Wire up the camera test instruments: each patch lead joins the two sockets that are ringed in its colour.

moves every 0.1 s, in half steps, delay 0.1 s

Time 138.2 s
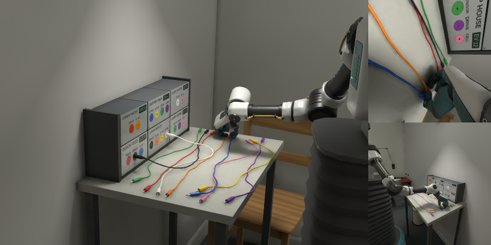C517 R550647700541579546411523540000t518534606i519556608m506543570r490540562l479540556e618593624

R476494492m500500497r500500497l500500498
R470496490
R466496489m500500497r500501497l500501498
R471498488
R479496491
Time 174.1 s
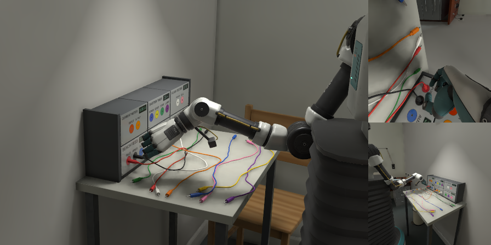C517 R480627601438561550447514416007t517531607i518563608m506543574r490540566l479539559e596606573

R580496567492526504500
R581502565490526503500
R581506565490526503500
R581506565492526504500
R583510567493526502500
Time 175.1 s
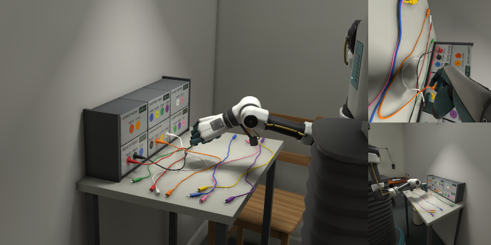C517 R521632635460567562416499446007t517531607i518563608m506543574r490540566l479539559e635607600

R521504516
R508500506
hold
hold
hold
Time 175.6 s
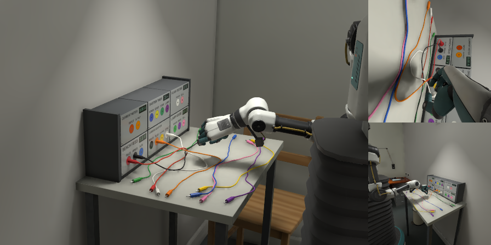C517 R524633638461567563414499449007t517531607i518563608m506543574r490540566l479539559e638606602

hold
hold
R497498498
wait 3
B501499500
B505492501
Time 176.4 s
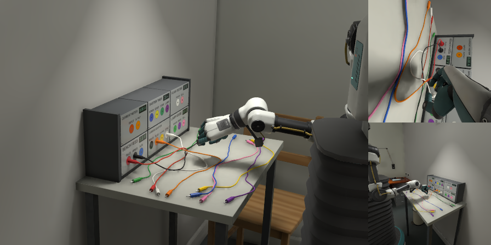C517 R523633638461567563414499449007t517531607i518563608m506543574r490540566l479539559e638606602

B513480502
R498502503 B520469504
B521467504
B516475503
hold
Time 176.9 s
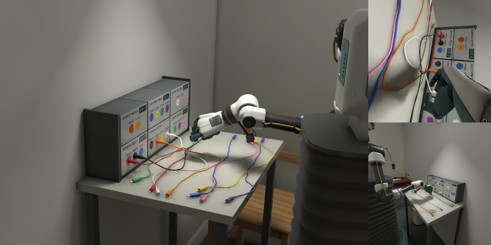C517 R515634653461568562415499448007t517531607i518563608m506543574r490540566l479539559e631606616

hold
hold
hold
hold
hold
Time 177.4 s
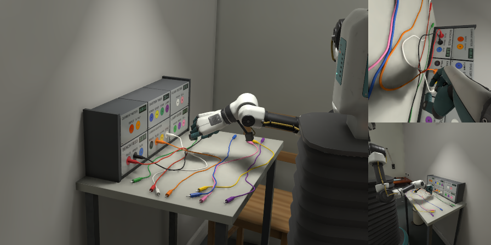C517 R517632649461567563415499448007t517531607i518563608m506543574r490540566l479539559e631606616

hold
hold
hold
hold
R503494510500504500500t500501500i500498500
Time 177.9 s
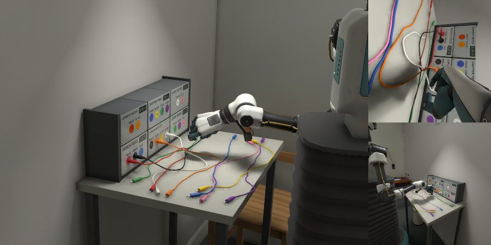C517 R516633651461567563415499448007t517531607i518563608m506543574r490540566l479539559e631606616

R504494528497508500500t500502499i500498499r500500499
R507492553496514502500t500501500i500499500r499500500
R512490573493520502500
R516488591492526504500
R517490602489530504500
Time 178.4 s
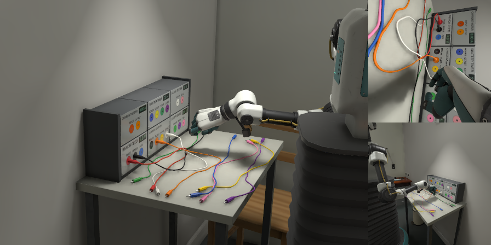C517 R519632665468570564408495460006t517532606i518562608m506543574r489540566l479539559e632601627

R518494605489532504500r501500500
R518496608489532504500
R518500608492532504500
R518504608492532504500
R516510603490532503500
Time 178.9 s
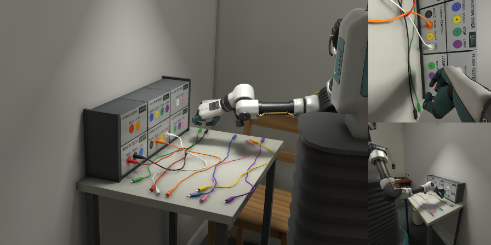C517 R524632692483575564401489487005t517532607i518562608m506543574r490540566l479539559e630592640

R515514598489530504500
R513520578492528504500
R511524557493524502500
R505524529496518502500
R501518511496512502500
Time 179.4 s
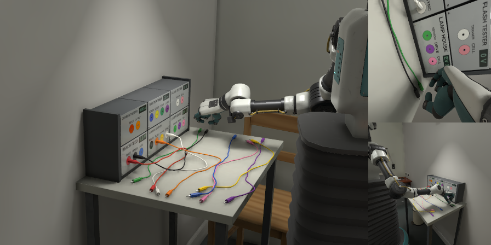C517 R527638711495580560401487510005t517532607i518562608m506543574r490540566l479539559e622591641

R500510500499506502500
hold
hold
R501496498
hold
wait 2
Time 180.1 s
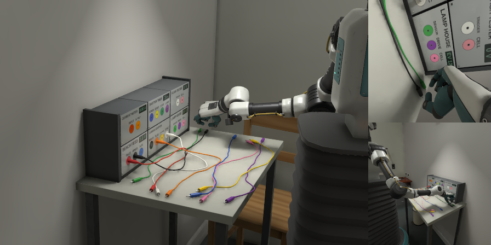C517 R527640711496580560402486512005t517532607i518562608m506543574r490540566l479539559e621592640

R501496498
R501494498
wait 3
R500508497
R498518499500502500500
R498528499
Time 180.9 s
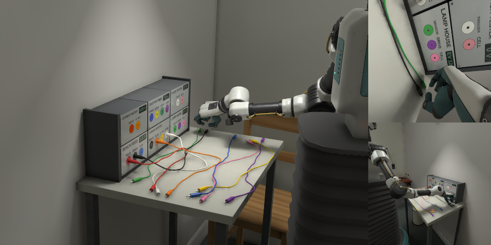C517 R527641711497580560402486513005t517532607i518562608m506543574r490540566l479539559e620593640

R498530499
R500526497
R500514497
R500504497
hold
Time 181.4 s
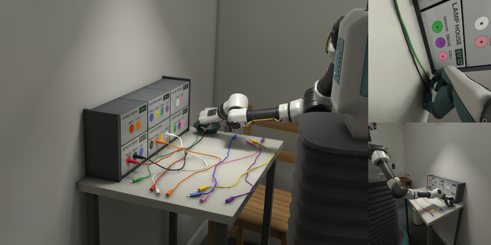C517 R527647711497580560402486513005t517532607i518562608m506543574r490540566l479539559e617595637

hold
hold
Rt500505500i500495500
hold
Ri501495500
